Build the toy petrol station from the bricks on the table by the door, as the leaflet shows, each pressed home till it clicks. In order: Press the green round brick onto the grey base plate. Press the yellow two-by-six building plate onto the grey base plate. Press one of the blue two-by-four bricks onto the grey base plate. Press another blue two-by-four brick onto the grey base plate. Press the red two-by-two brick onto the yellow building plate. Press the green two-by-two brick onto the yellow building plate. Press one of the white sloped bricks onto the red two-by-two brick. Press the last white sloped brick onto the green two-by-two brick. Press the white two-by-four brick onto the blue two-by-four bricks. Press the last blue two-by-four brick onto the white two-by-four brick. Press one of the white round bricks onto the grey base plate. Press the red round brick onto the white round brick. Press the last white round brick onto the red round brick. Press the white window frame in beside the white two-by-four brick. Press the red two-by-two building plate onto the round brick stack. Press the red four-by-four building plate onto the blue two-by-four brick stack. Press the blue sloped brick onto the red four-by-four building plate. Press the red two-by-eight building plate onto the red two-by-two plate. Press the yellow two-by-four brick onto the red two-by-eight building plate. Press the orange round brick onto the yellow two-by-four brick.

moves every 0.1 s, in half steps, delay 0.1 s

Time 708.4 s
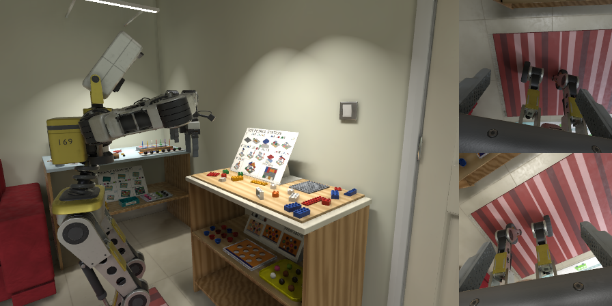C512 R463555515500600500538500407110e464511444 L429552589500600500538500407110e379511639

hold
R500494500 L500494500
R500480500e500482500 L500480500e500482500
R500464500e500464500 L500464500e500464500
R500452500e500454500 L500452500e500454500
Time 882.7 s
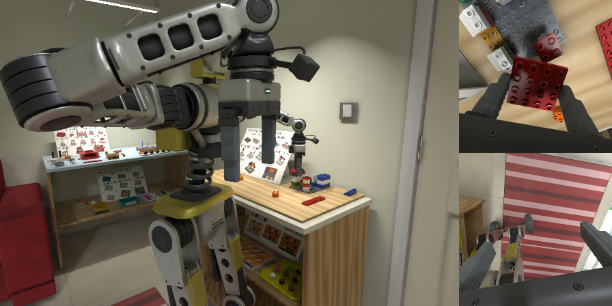C512 R512531351500600500450500414110e446501339 L580587568500600500493500400063e516503582

hold
hold
hold
L519494508500488500500
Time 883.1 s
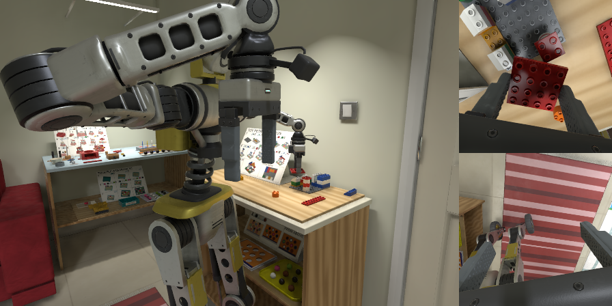C512 R513531351500600500450500414110e446501339 L580587568500600500493500400063e516503582

L540490515500474500500
L568492526500460500500
L589498536500448500500
L606504542500440500500
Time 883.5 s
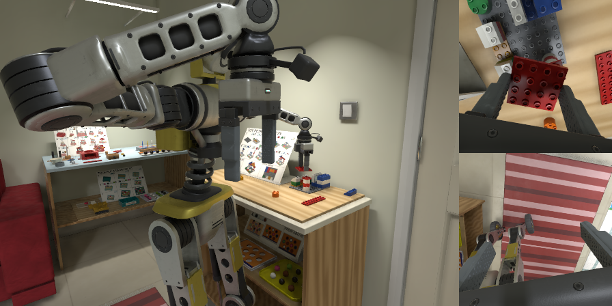C512 R513531350500600500450500414110e446501339 L594586573499600499520499402063e527505581

L610510543502436500500
L589522538502444500500
L560534527502458498500
L530532515502478498500
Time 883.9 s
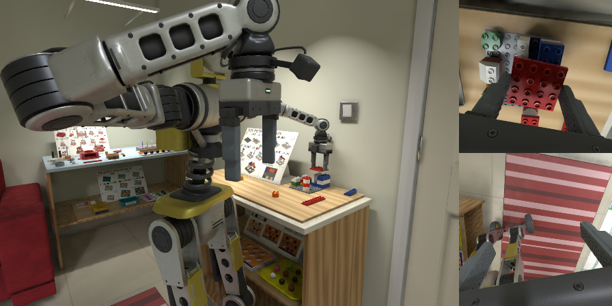C512 R513531350500600500450500414110e446501339 L612590581499600499557500418063e546508576

L509524507
L500512502
L498504500500500500500
hold
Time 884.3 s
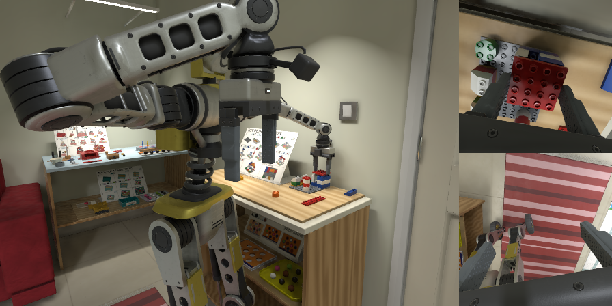C512 R513531350500600500450500414110e446501339 L614594581500600500560500420063e549508575

hold
L500500500
hold
hold
L498502500
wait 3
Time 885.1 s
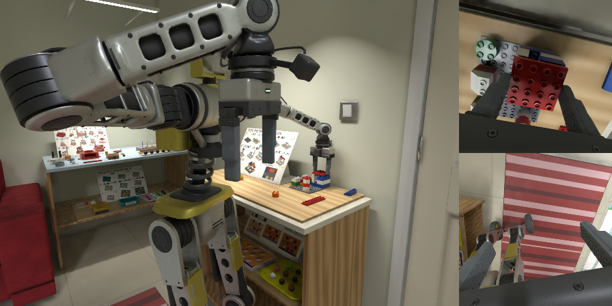C512 R513531350500600500450500414110e446501339 L613594581500600500560500420063e548508575

L500502500
L500506500
hold
L502504500
L502506500
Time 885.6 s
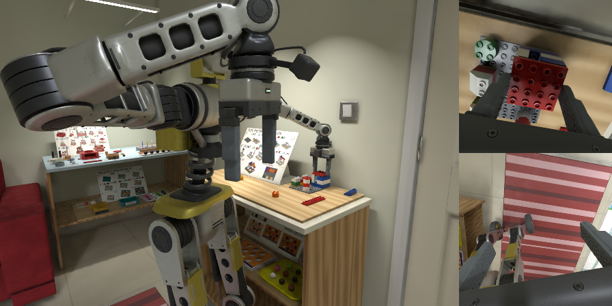C512 R513531350500600500450500414110e446501339 L613595581500600500560500420063e549508575

L500508500
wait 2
L500504500
L500500500500500500510
hold
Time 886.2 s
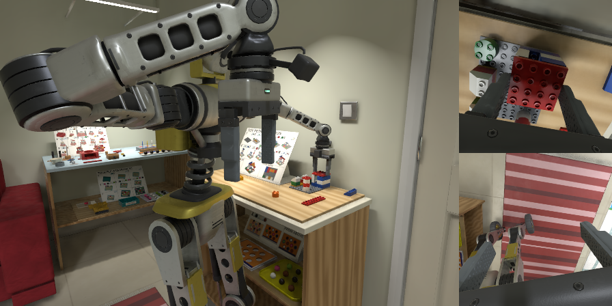C512 R512531350500600500450500414110e446501339 L613595581500600500560500420063e549508575

hold
L500498500
hold
L500488500
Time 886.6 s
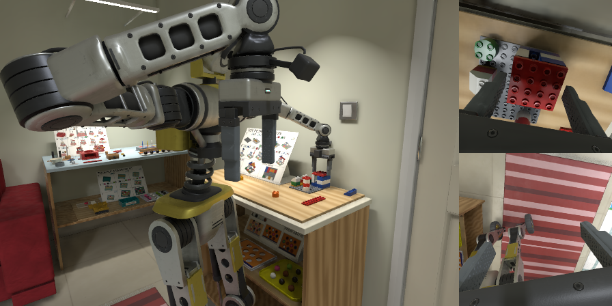C512 R513531350500600500450500414110e446501339 L613595581500600500560500420073e549508575

L500478500
L500482500
L500492500500500500460
L502500498500500500460
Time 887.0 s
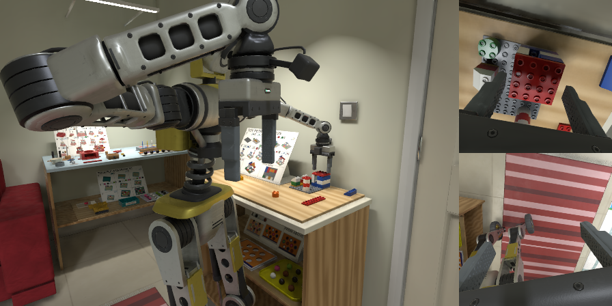C512 R513531350500600500450500414110e446501339 L613592581500600500560500420067e547508576

L503502496500500500460
L502502498500500500477
L500502500
L500506500
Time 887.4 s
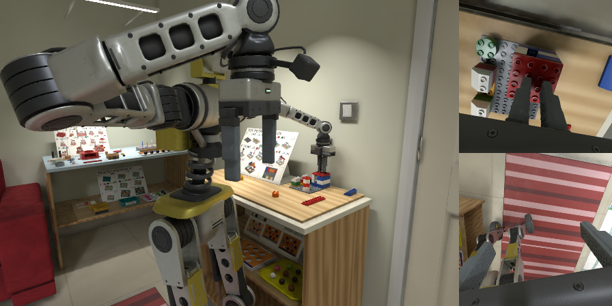C512 R513531350500600500450500414110e446501339 L614592581500600500560500420013e548508576

L500512500
L500518500
L500522500
L500530500
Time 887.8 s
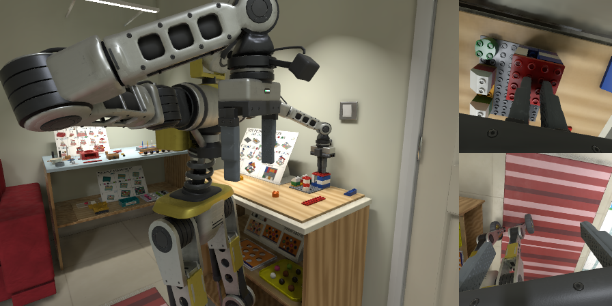C512 R512531350500600500450500414110e446501339 L614593581501600500560500420013e549508575

L500536500
L500532500
hold
hold
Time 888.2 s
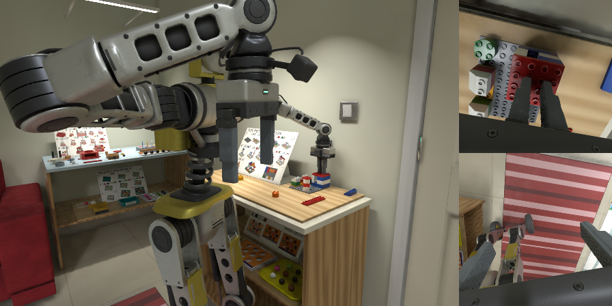C512 R512531350500600500450500414110e446501339 L614594581500600500560500420014e550508575

L500514500
L500496500
L500482496498508500500
L500470486500518500500e484500504
L506468467500536500500e492502501
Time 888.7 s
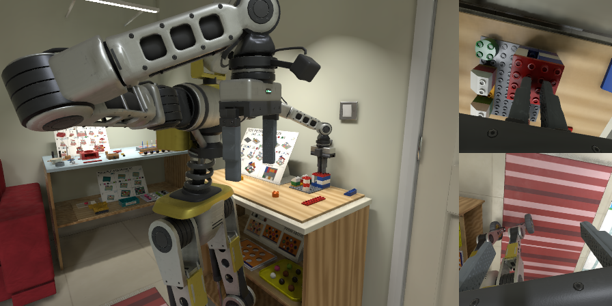C512 R513531351500600500450500414110e446502339 L614592580500600500557500418013e547508576

L516474450500552500540e504500498
L529484436498562500540e521500489
L536494431500566500540
L540502431500568500540
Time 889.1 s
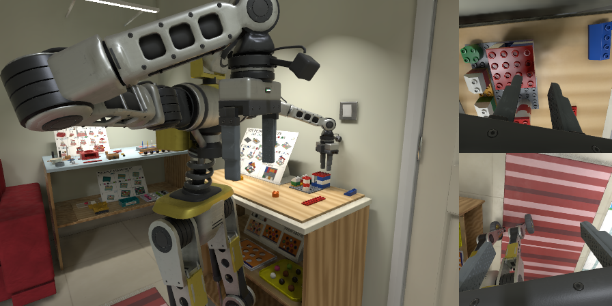C512 R513531351500600500450500414110e446501339 L618587569500600500521500402059e551509574

L542510432500568500540
L545518436500566500517
L548526444500566500500
L550540460498568500500
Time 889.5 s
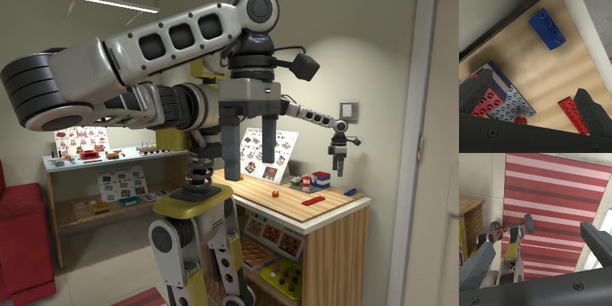C512 R513531350500600500450500414110e446501339 L627590555500600500471500404106e562510567

L547552476498566500500
L536552494500558498500e545512458
L523544505500546498500e528510468
L513528507500526498500e516512482
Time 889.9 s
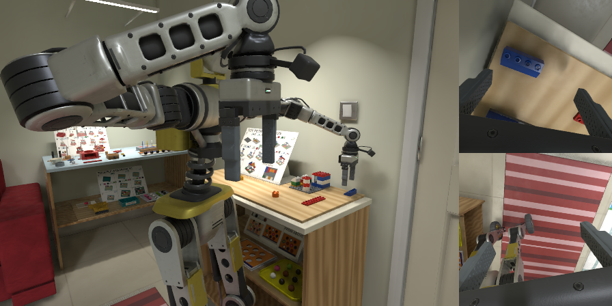C512 R513531350500600500450500414110e446501339 L636600551499600500432499426106e572513558

L502522504500510500500
hold
hold
L500500500
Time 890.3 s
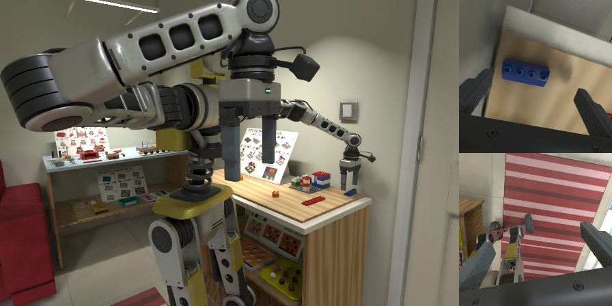C512 R513531350500600500450500414110e446501339 L636603552499600500427499432106e573515557

hold
L500498500500500500480
L496486497
L492476497
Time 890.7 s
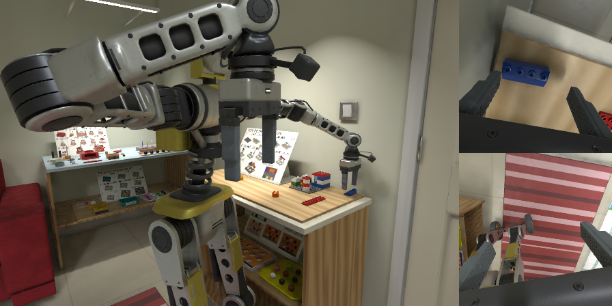C512 R513531350500600500450500414110e446501339 L636602551500600500426499432086e572514557

L498486504
L509504511
L515520510
L515530506
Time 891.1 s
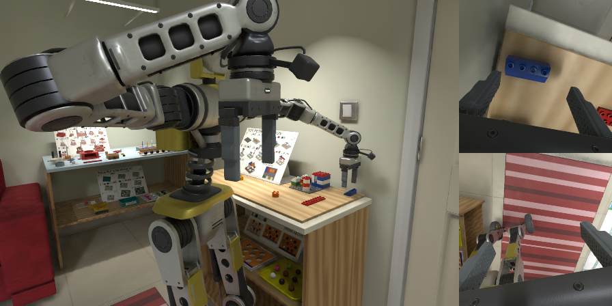C512 R513531350500600500450500414110e446501339 L637602553499600500427499432086e573515556

L507540505
L502542502502500498500
L500532500
L500516500
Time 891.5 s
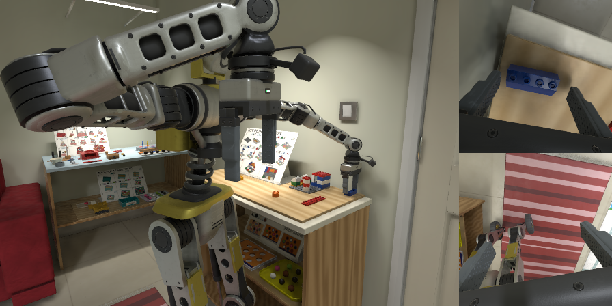C512 R513531350500600500450500414110e446501339 L638610553500600500427500432086e576519553

hold
hold
L500500500500500500460
L500500500500500500460
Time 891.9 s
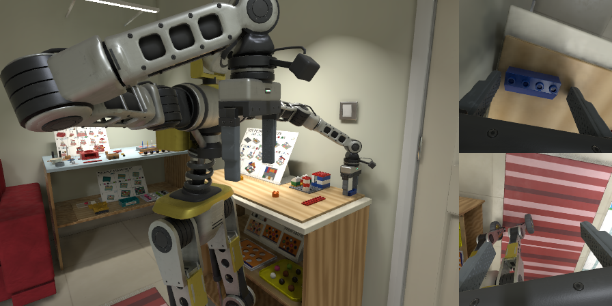C512 R513531350500600500450500414110e446501339 L638611553500600500427500432080e576519552

L500500500500500500460
L500500500500500500490
L500498500500500500490
L500486500500500500490
L498470500
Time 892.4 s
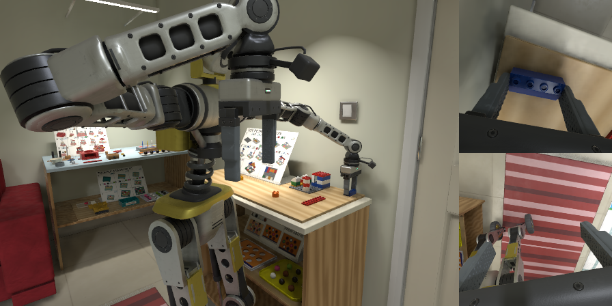C512 R513531350500600500450500414110e446501339 L638611553500600500427500432063e576519552

L490454499
L478452499
L457478497
L443510499
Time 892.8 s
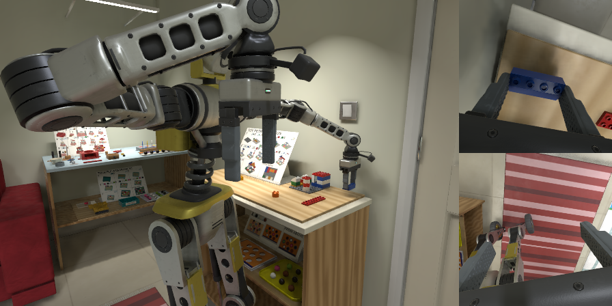C512 R513531350500600500450500414110e446501339 L635601553501600500427501432063e569514560

L460536499
L486546500
L500538498
L500522500
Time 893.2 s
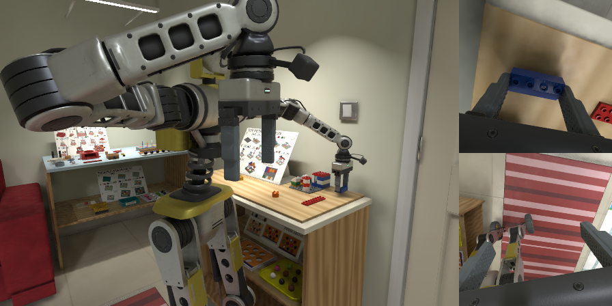C512 R513531350500600500450500414110e446501339 L628609553500600500426500432063e568515561

L500508500500500500500
hold
hold
hold
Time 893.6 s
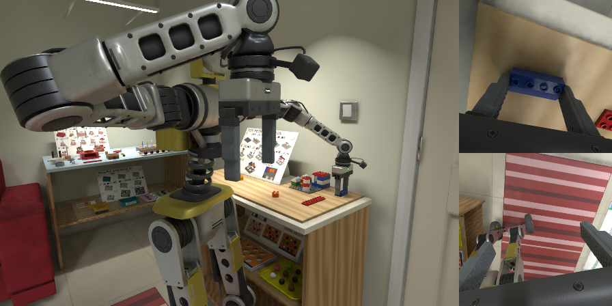C512 R513531350500600500450500414110e446501339 L628611553500600500427500432063e569515561

L500500502500500500516
hold
hold
hold
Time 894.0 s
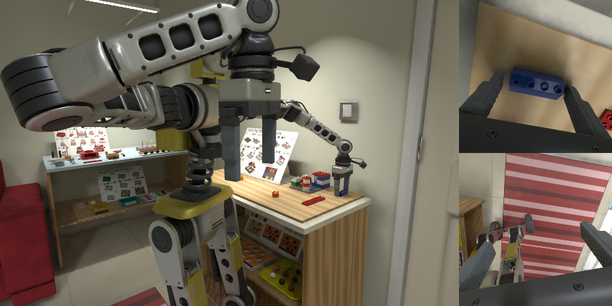C512 R513531350500600500450500414110e446501339 L628611553500600500427500432079e569515561

L500490500
L500474500
L500460500
L500458498
L500472500
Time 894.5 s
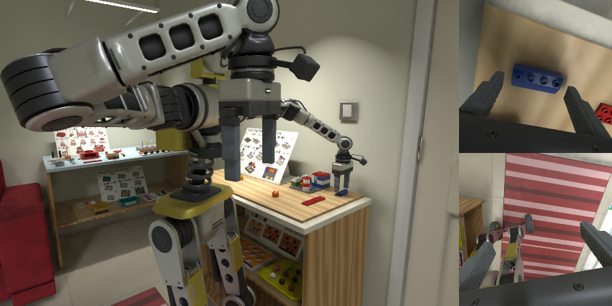C512 R513531350500600500450500414110e446501339 L628605553500600500427500432079e566513564

L500496500
L500510500
hold
L500502500
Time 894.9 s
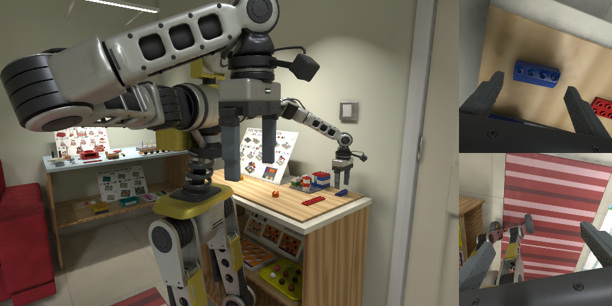C512 R513531350500600500450500414110e446501339 L628604553500600500426500432079e566513563

hold
hold
L500500500500486500500
L500500500498470500500
L500498500498454498500
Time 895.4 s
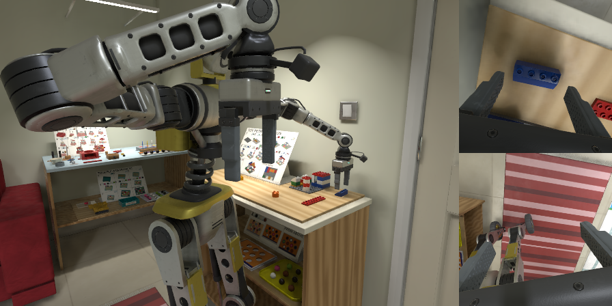C512 R513531350500600500450500414110e446501339 L628604553500600500431500427079e566513563

L500498500500442498500e502492502
L500498500500432498500
L502498498500426498500
L500500502500422498500
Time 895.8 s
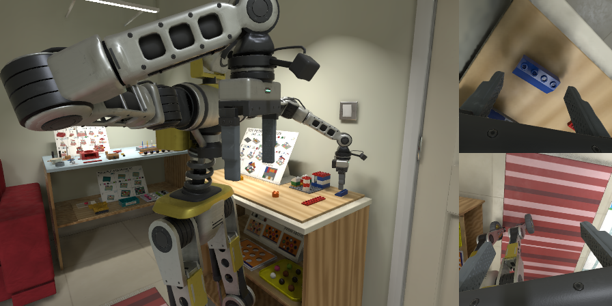C512 R513531350500600500450500414110e446501339 L628603553502600500470500405079e566512564

L500498500500422498500
L500498500500422498500
L502498500500422498500
L500498500500422498500
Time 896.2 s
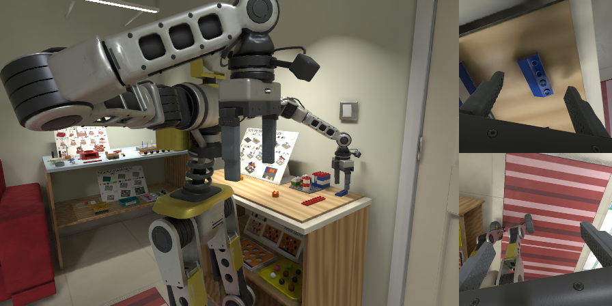C512 R513531350500600500450500414110e446501339 L629603553503600501526500404079e565512564

L500498500502422498500
L500498502502422498500
L500498500502422500500
L500498500502422500500
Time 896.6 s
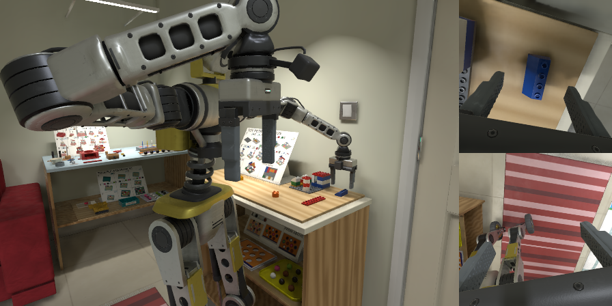C512 R513531350500600500450500414110e446501339 L629602553503600504575500434079e566512564

L500498500502422498500
L498498502502422498500
L498498502502422500500e511496495
L500500500502422500500
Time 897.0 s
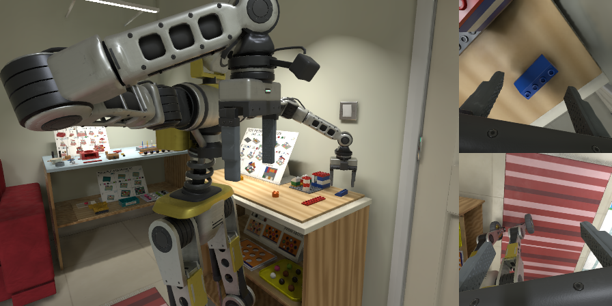C512 R513531350500600500450500414110e446501339 L628602553501600506599500485079e567512563

L502498498502424500500
L498500498502424502500
L500500498502424502500
L500500498502434500500
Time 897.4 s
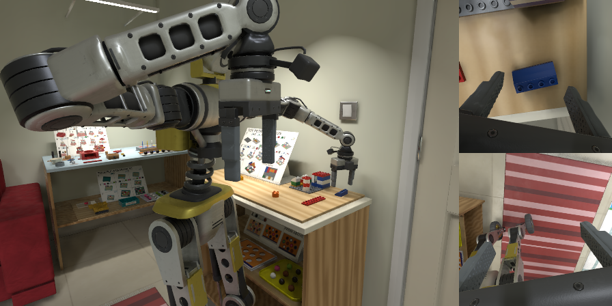C512 R513531350500600500450500414110e446501339 L628602553496600507591500541079e569512561

L500500500502450500500
L500506500500470500500
L500512500500488500500
L500508500500496500500
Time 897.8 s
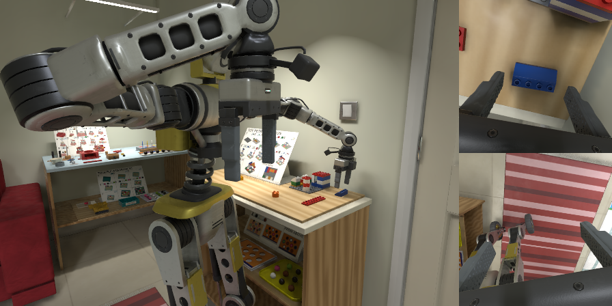C512 R513531350500600500450500414110e446501339 L628603553494600506574500567079e570513561

hold
L500500500
hold
L500502500
L500508500
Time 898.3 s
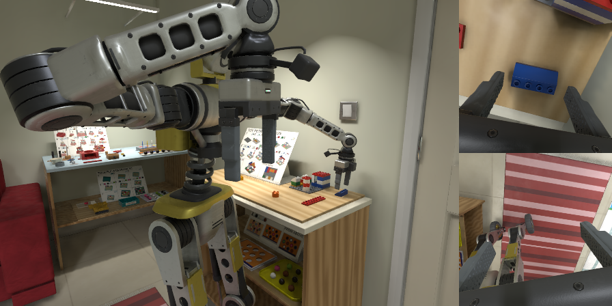C512 R513531350500600500450500414110e446501339 L628603553494600506573500568079e570513560

L500518500
L500528500
L500532500
L500524500
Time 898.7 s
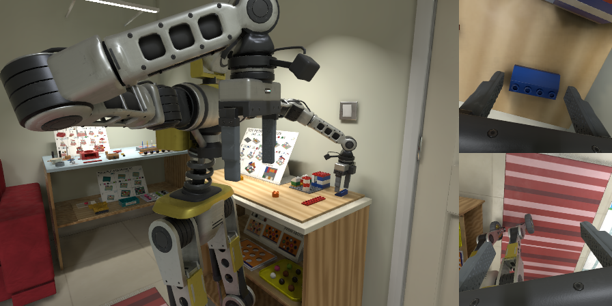C512 R513531350500600500450500414110e446501339 L628609553494600506573500568079e571515558

L500514500500500500460
L500506500500500500460
L500502500500500500460
L500500500500500500490
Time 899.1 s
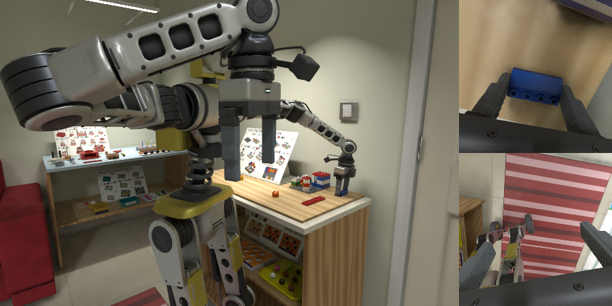C512 R513531350500600500450500414110e446501339 L628610553494600506573500568063e572516558

L500498500500502500490
L500486500500508500490
L500468502500516500500
L498452504500534500500
L499444508500550500500
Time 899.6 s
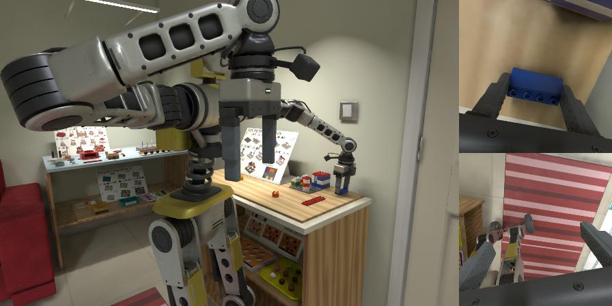C512 R513531350500600500450500414110e446501339 L628606553495600507579500561063e569514561

L496438515500560500500
L491436523500566500500
L486440534500568502500
L483448544500568502500
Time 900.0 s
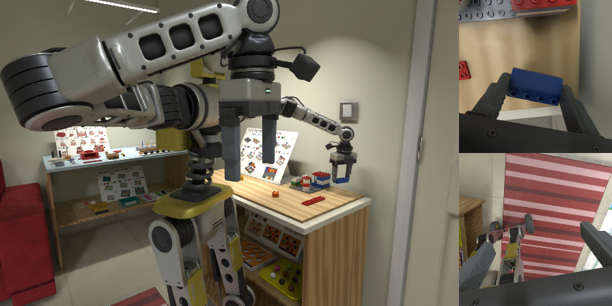C512 R513531350500600500450500414110e446501339 L627593557499600509598499520063e562510568

L480458551500568500500
L475468557500568500500
Re500500498 L471478562500568500500e451502526
L471488562500568502500
